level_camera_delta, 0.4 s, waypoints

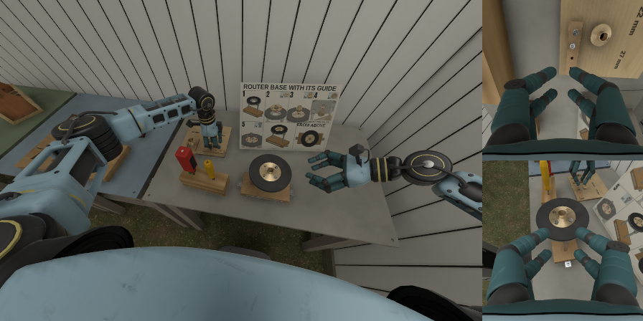R 216 422 233, -77 57 29, 35 0 94, 35, tips 18 -26 130, 19 26 131, -19 25 131, -19 -25 131. L -114 553 446, 7 100 -2, 12 1 99, 16, tips 19 16 131, 19 -16 131, -19 -16 131, -19 16 131. Base. Head 10 57. Camera 650, 0 84 54, 100 0 0

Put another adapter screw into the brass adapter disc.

R500500500500500500499t500500500i500500500m500499500r500500500 L484567520501505494501t500500500i500499500m500500501r500500501 E499500
